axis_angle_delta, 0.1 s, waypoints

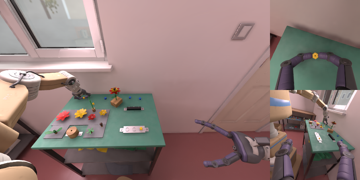R 357 -153 168, -8 97 -22, 97 12 19, 126, tips 0 -74 146, 0 74 147. L 501 659 2, 35 33 -88, 68 -73 0, 13, tips 0 16 130, 0 -14 131. Base. Camera 112 32 529, 75 29 -60, 36 -93 0

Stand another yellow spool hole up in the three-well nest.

right position: 0.0 -0.1 0.0; rotation: 0.56 -0.82 -0.15 0.1
left position: 0.0 0.0 0.0; rotation: -0.16 0.19 -0.97 0.9; gripper: 1.1; thumb: 0.0 -0.1 -0.1; index: 0.0 0.1 -0.2
base: 0.0 0.1 -0.1
